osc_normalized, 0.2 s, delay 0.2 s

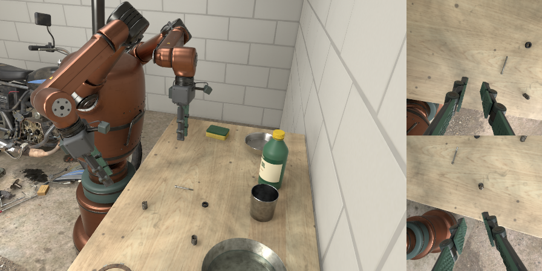R 351 -550 134, 27 22 -94, 50 -87 -6, 36. L 512 -281 159, -1 -11 -99, 0 -99 11, 30. Camera 782 -1191 713, -18 84 -51, 97 23 3

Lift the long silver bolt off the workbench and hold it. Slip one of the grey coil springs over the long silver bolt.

[0.144, -0.004, -0.109, 0.041, -0.080, 0.118, 0.47, 0.004, -0.200, -0.165, -0.035, 0.000, 0.000, 0.57]
